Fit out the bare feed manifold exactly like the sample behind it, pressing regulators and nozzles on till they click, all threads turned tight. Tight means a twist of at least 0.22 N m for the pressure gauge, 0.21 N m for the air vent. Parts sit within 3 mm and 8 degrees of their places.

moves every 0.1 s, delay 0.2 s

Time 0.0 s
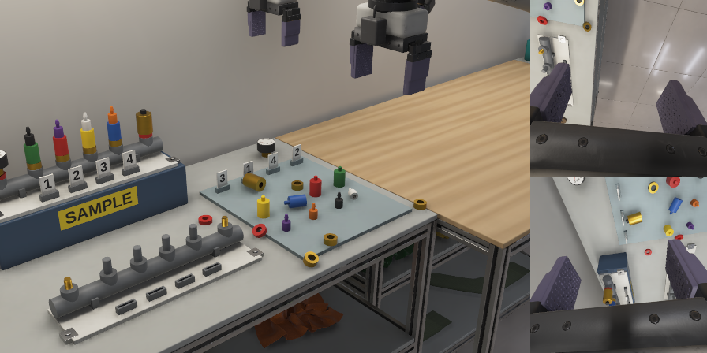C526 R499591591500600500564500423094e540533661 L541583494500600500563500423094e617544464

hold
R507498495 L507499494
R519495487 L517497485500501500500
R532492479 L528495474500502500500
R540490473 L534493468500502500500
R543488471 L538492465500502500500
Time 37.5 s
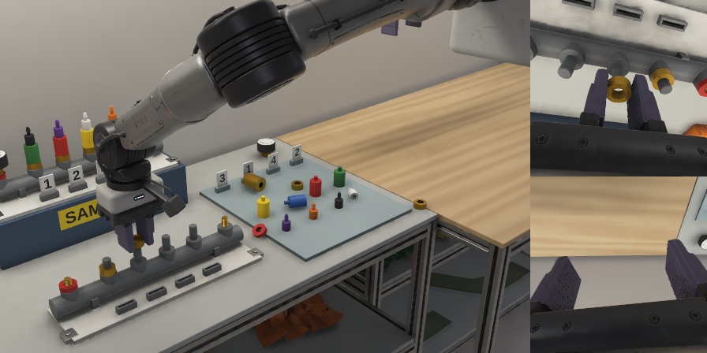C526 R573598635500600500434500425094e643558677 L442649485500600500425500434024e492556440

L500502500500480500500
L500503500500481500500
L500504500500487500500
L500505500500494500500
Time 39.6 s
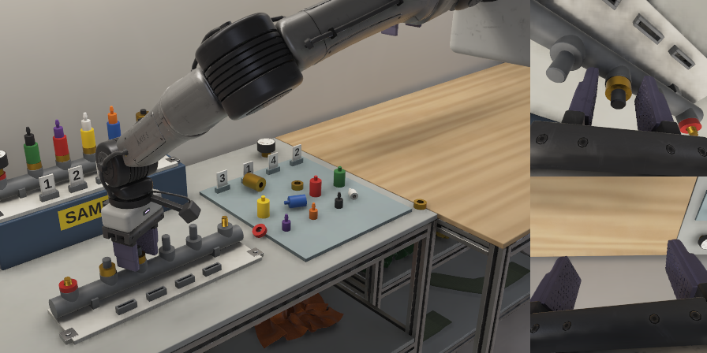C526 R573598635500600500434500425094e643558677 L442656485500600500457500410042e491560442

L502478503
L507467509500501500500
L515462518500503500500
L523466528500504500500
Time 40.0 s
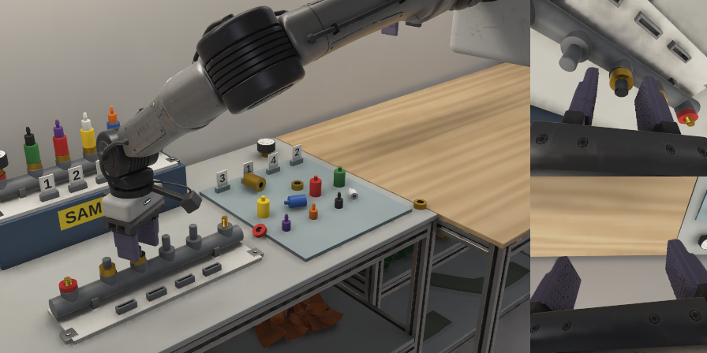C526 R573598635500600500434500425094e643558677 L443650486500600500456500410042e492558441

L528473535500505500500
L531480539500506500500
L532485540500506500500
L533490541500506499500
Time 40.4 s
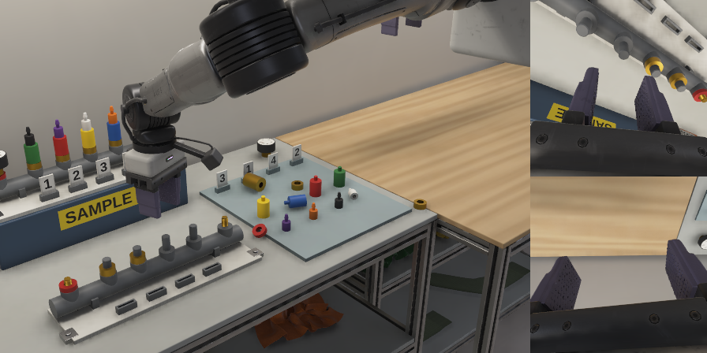C526 R573598635500600500434500425094e643558677 L453637498499600500451500413042e493552438

L533494541500506499500
L534497542500506500500
L534499542500506500500
L534501542500506499500e488519527
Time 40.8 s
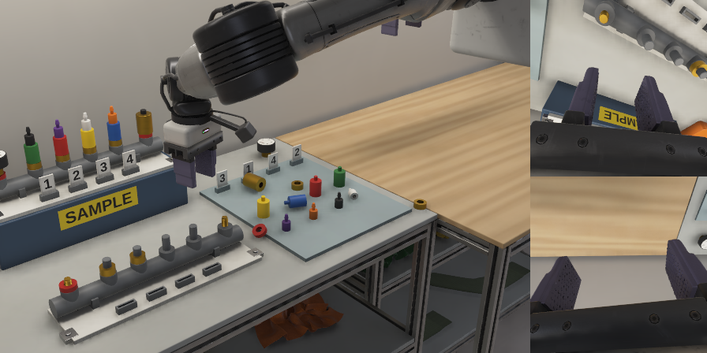C526 R573598635500600500434500425094e643558677 L466633516500600500443500418042e490556442

L533503542500506499500
L533505541500506500500
L534507541500506500500
L534509541500506500500
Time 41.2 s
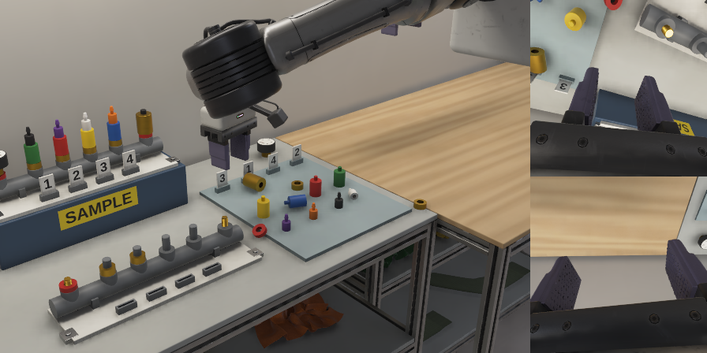C526 R573598635500600500434500425094e643558677 L480633534500600500436500423042e486565453

L533510541500506500500
L533513541500506500500
L533515540501506500500e500524543
L531518537501505499500
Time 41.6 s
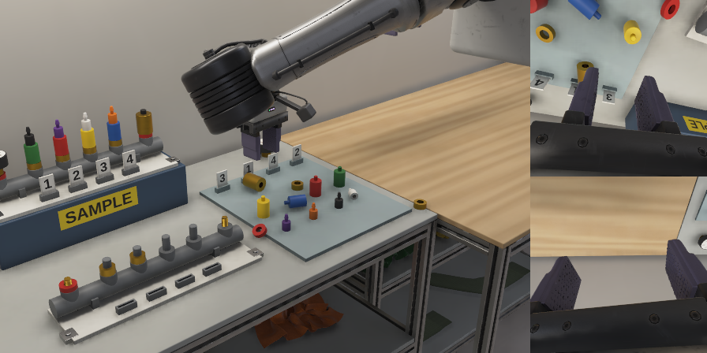C526 R573598635500600500434500425094e643558677 L494637551500600499430499429042e483576469

L527520534500505499500
L523523528500504500500
L519524522500504500500
L512522514
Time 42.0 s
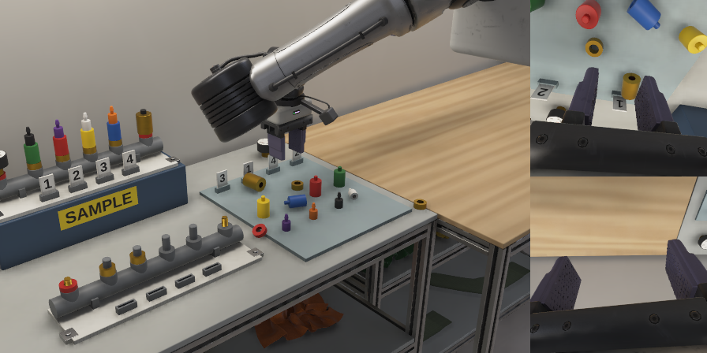C526 R573598635500600500434500425094e643558677 L507645566500600500424500434042e484587487

L506518507
L502512503
hold
hold
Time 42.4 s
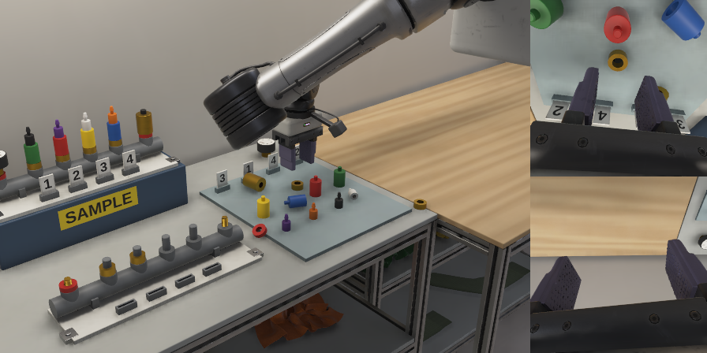C526 R573598635500600500434500425094e643558677 L511654572500600500423500437042e487593495

hold
L499510500
L500520500
L501524500
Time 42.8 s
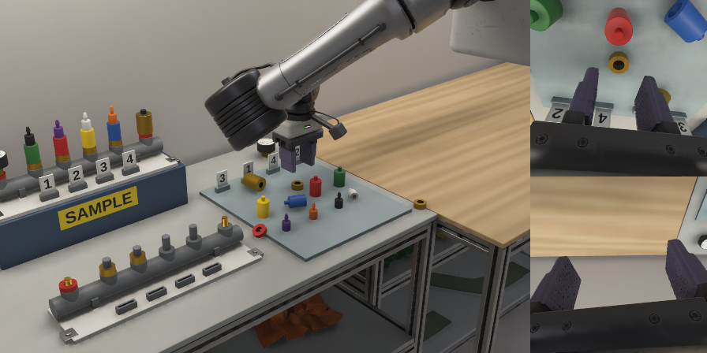C526 R573598635500600500434500425094e643558677 L511654572500600500423500436042e488594495

L500522500
L500518500
L500513500
L500507500
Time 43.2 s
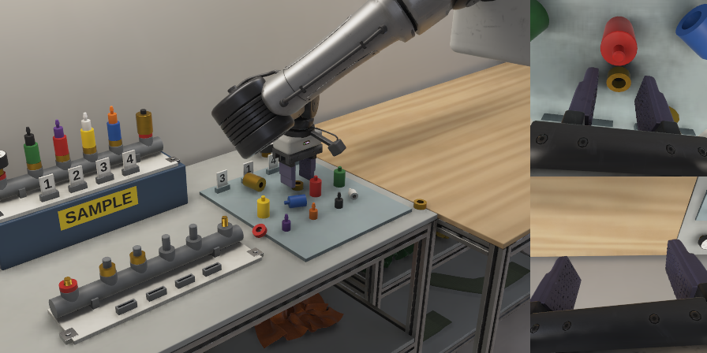C526 R573598635500600500434500425094e643558677 L511664572500600500423500436042e490597495

hold
hold
hold
L500500500500500500460
L500500500500500500460
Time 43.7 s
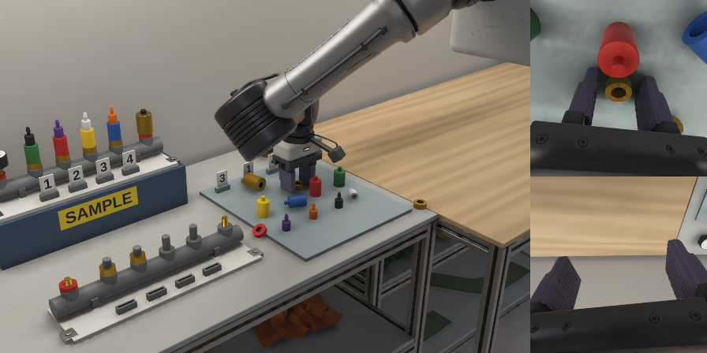C526 R573598635500600500434500425094e643558677 L511667572500600500423500436042e491598496

L500500500500500500460
L500500500500500500460
hold
hold
hold
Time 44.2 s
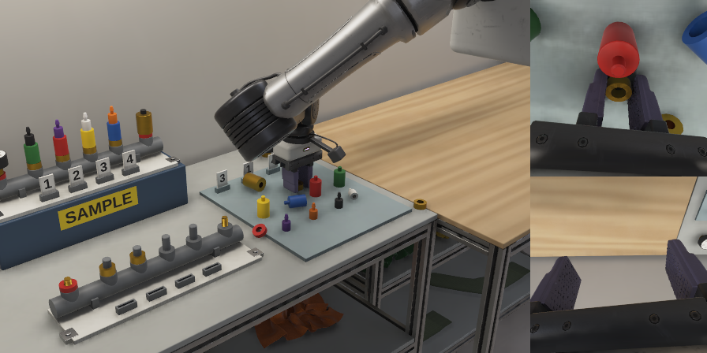C526 R573598635500600500434500425094e643558677 L511667572500600500423500436024e491598496

hold
L499492498
L497478495e491488494
L490468488e486480485
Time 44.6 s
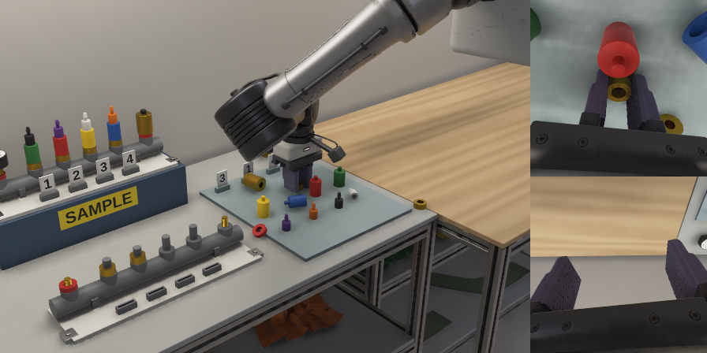C526 R573598635500600500434500425094e643558677 L511667572500600500423500436023e491598496

L481464477
L474467467
L470471461
L469476459
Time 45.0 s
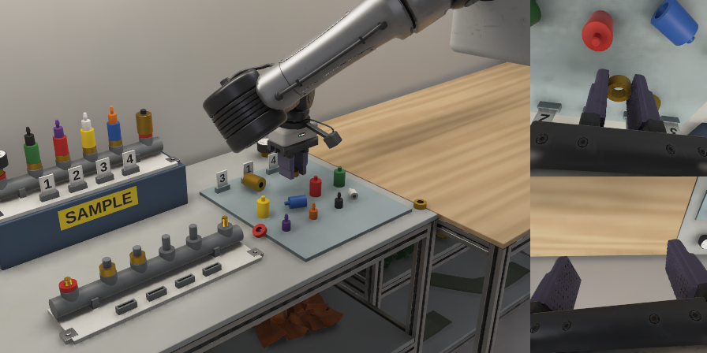C526 R573598636500600500434500425094e643558677 L507655567500600500423500436023e487591489

L469480458
L468483458
L467486457
L466488457
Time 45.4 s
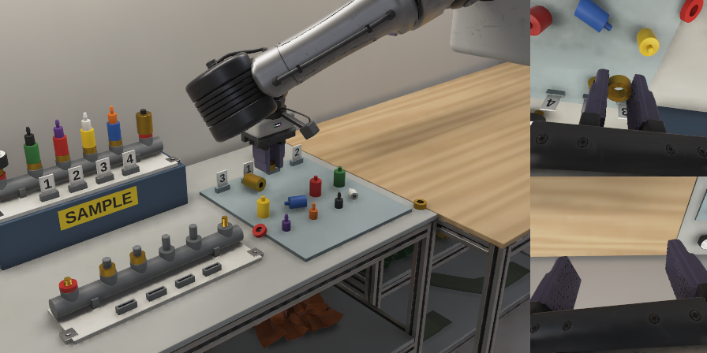C526 R573598635500600500434500425094e643558677 L495644550500600500423500436023e484579471

L466490456
L466491456
L466494455
L466496456
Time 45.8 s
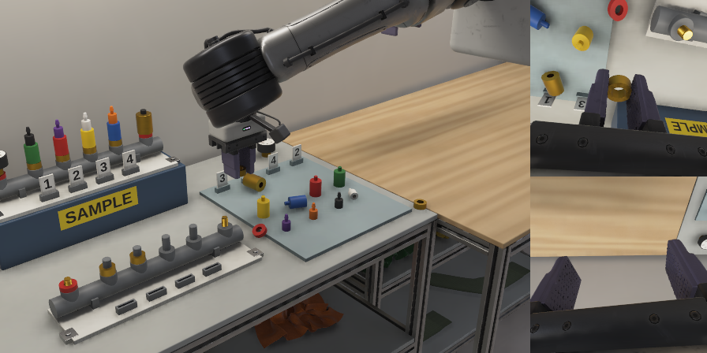C526 R573598635500600500434500425094e643558677 L481639531500600500423500437023e486567454

L466499456500500501500
L467503457
L468507458
L472511464
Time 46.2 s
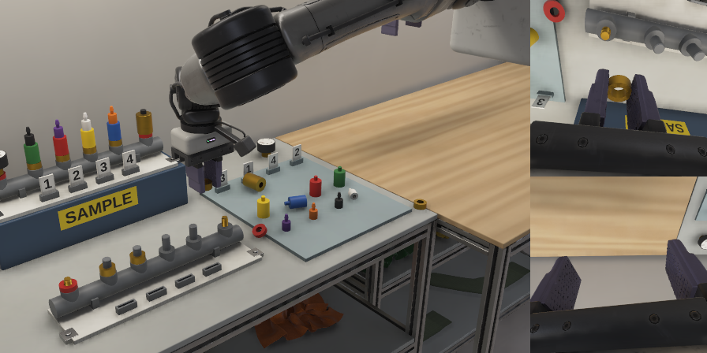C526 R573598635500600500434500425094e643558677 L466637513500600500423500437023e490557442

L478517471
L486520480
L492519489
L497513496
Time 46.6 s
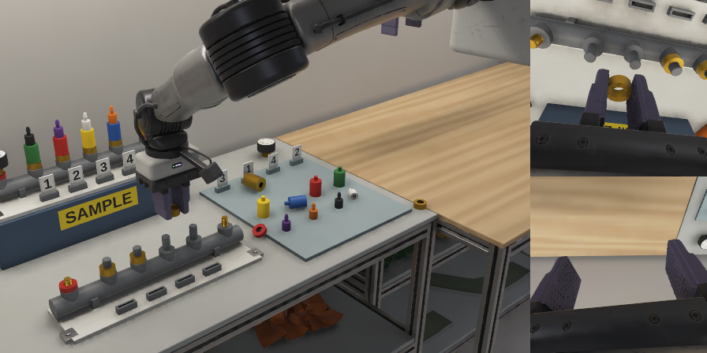C526 R573598635500600500434500425094e643558677 L455642497500600500423500437023e493554438

L499506500
hold
hold
hold
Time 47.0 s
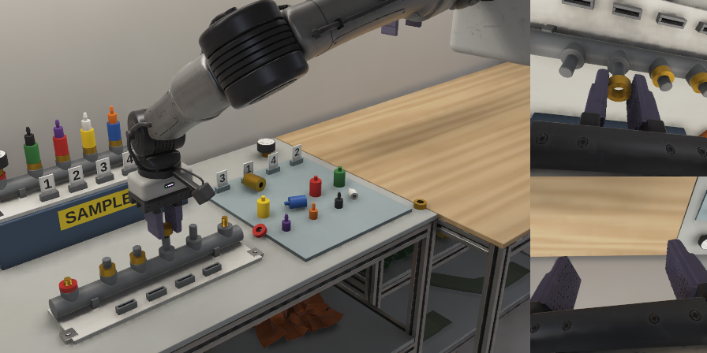C526 R573598635500600500434500425094e643558677 L453648494500600500423500437023e493556439

L500501500500502500500
L500503500500504500500
L500505500500507500500e497501504
L500504500500513500500e497498503
L500503500500518500500e498499502
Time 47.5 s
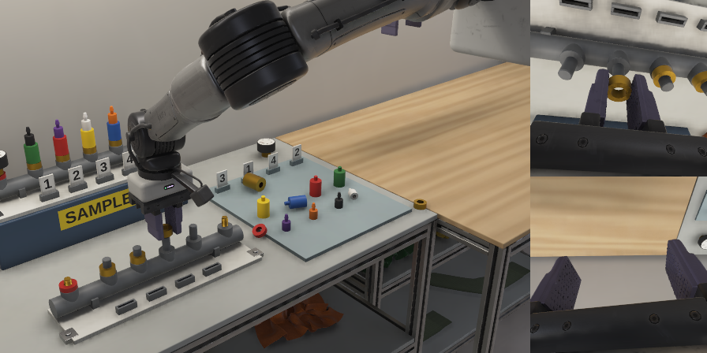C526 R573598635500600500434500425094e643558677 L453649494500600500420500440023e492556439

L500503500500520500500
L500503500500518500500
L500504500500511500500
L500505500500505500500
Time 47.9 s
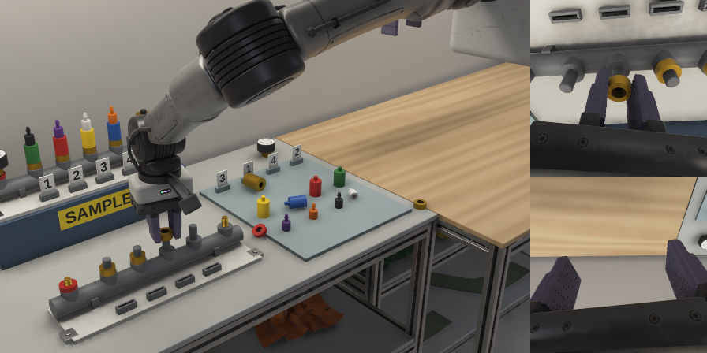C526 R573598635500600500434500425094e643558677 L453650494500600500408500462023e492556440

L500506500500503500500
L500506500500503500500
L500506500500503500500
L500506500500503500500
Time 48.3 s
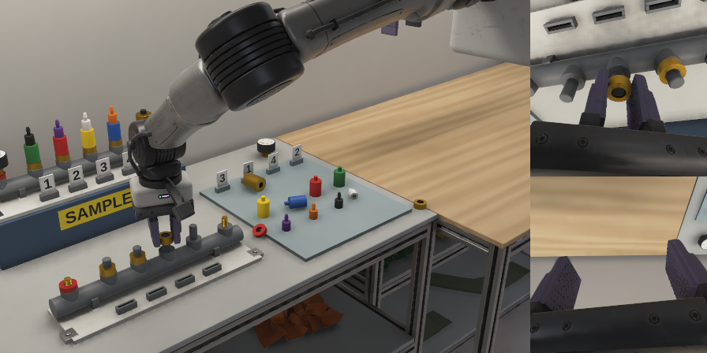C526 R573598635500600500434500425094e643558677 L453652494500600500405500469023e491557441

L500505500500503500500
L500505500
L500505500500502500500
hold
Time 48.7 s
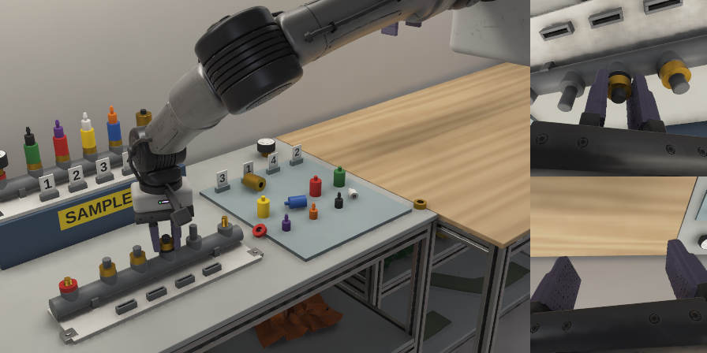C526 R573598635500600500434500425094e643558677 L453655494500600500403500474023e491558442

hold
hold
L500500500500500500519
hold
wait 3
